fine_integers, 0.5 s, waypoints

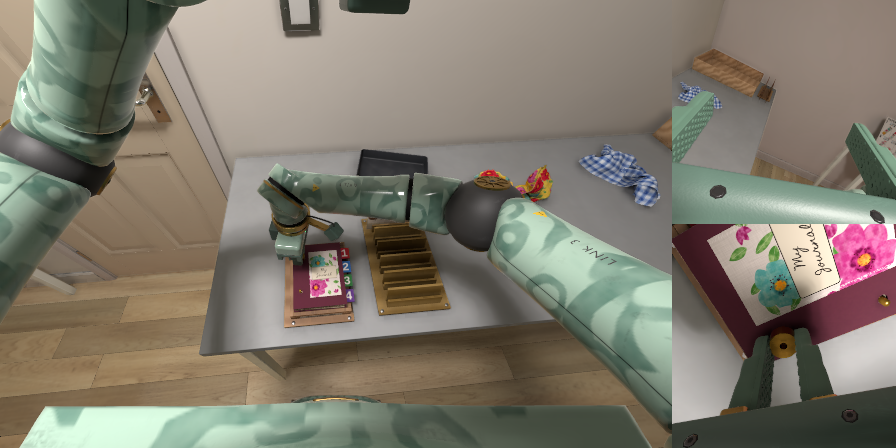R 430 84 61, -1 1 -100, -99 10 1, 19. L 354 -117 575, 15 -99 -7, -96 -16 23, 110. Base. Head 0 54. Camera 129 0 594, 59 0 -81, 0 -100 0
42986,8377,6104,-21068,23280,290,1915,35392,-11682,57485,14676,-9857,11157,11000,0,0,0,-17,9419

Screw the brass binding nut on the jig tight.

42866,8229,5956,-14492,28017,209,13,35372,-11726,57488,14679,-9863,11159,11000,10,-14,-6,-24,9418
